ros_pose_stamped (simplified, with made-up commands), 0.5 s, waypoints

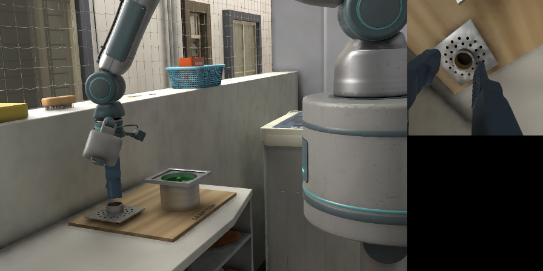R 603 90 926, 0 -1 -100, -50 87 -1, 54. Camera 82 1014 1232, 30 -94 -17, -95 -30 -4
pose: {position: {x: 0.6027, y: 0.0895, z: 0.9262}, orientation: {x: -0.257, y: 0.966, z: -0.003, w: 0.000}}
gripper: {position: 0.0536}

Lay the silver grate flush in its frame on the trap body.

pose: {position: {x: 0.6034, y: 0.0895, z: 0.8856}, orientation: {x: -0.257, y: 0.966, z: -0.003, w: 0.000}}
